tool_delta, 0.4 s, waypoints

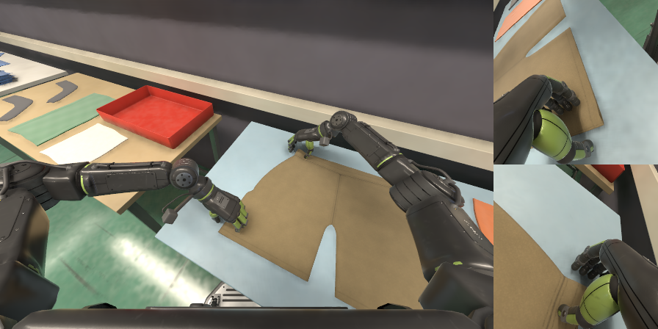R 231 519 525, 0 100 1, -80 -1 59, 54, tips 15 12 124, 21 81 126, 4 81 125, -12 82 122, -27 84 109. L -61 520 204, 0 100 0, -94 1 35, 54, tips 15 -12 124, 21 -81 126, 4 -81 125, -12 -82 122, -28 -84 109. Base. Head 0 49. Camera 1376, 0 75 66, 100 0 0

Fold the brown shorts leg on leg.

R500500502500500500490t500506500i500495499m500495500r500495500l500494500 L500501503499500500492t500495500i500505499m500504500r500505500l500506500 B500500500 E500500
